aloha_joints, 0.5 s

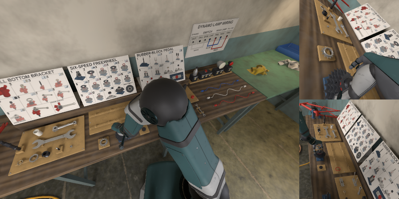R joints -56 30 131 -23 -9, 318 401 81, 12 1 -99, 45 89 7, 53, tips 16 0 124, 15 93 125, 6 44 74. Torso joints 669. Base. Camera 16 181 796, 64 7 -77, 10 -99 0
[-0.979, 0.527, 2.294, -0.398, -0.154, 0.55, 0.016, 0.000, 0.124, 0.015, 0.093, 0.125, 0.006, 0.044, 0.074, 0.669, 0.000, 0.000, 0.000]

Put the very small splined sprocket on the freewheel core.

[-0.993, 0.548, 2.278, -0.453, -0.148, 0.56, 0.016, 0.000, 0.124, 0.015, 0.093, 0.125, 0.006, 0.044, 0.074, 0.669, 0.000, 0.000, 0.000]
